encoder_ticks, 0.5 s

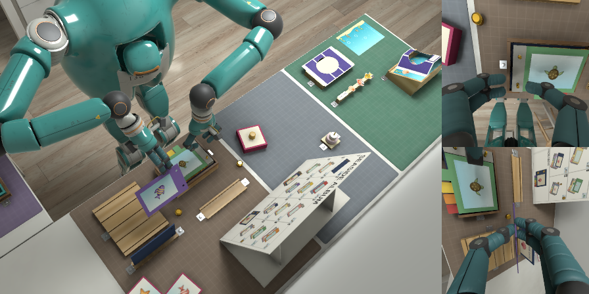R joints 79 74 -65 136 57 -72 83, 455 -165 985, 56 15 -82, 83 0 56, 0, tips 0 -6 145, 12 6 147, -12 6 146. L joints 95 36 -82 102 -95 78 -4, 421 4 894, 5 -3 -100, 0 -100 3, 29, tips 0 24 130, 12 -22 131, -12 -22 131. Torso joints 473. Base. Camera 913 -425 2016, -34 36 -87, 65 76 6
2952,2885,1304,3590,2698,1223,2998,0,0,-6,145,12,6,147,-12,6,146,3130,2459,1110,3203,967,2936,2000,29,0,24,130,12,-22,131,-12,-22,131,473,0,0,2048

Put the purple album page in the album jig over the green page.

2873,2718,1189,3662,2217,1067,3158,1,0,18,129,12,-16,136,-12,-12,136,3120,2603,1119,3416,751,2860,2125,28,0,23,130,12,-22,131,-12,-22,131,473,0,0,2048
